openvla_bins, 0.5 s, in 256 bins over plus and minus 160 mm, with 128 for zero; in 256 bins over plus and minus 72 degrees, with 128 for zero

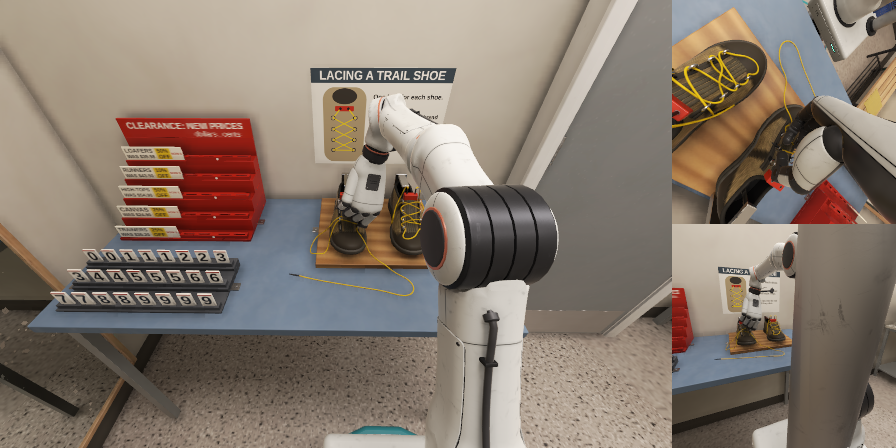R 58 -49 811, -30 22 93, -1 97 -24, 4, tips 25 48 155, 25 86 157, 9 62 105, -14 57 94, -30 55 85. Base. Camera 587, 0 -78 -63

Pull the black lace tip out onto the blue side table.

134 134 140 130 116 126 8 128 128 128 128 128 128 128 128 128 128 128 128 128 128 128 128 128 128
